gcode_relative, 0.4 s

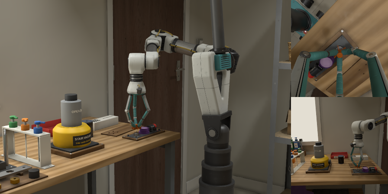R 340 157 61, 0 0 -100, 98 22 0, 10, tips 0 -10 198, 10 6 199, -10 6 199. Camera -714 1764 507, 52 -84 -16, -85 -53 0

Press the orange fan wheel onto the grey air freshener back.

G91 G1 X0.6 Y-0.6 Z-16.0 A-1.1 B-2.8 C-2.1 S14.6
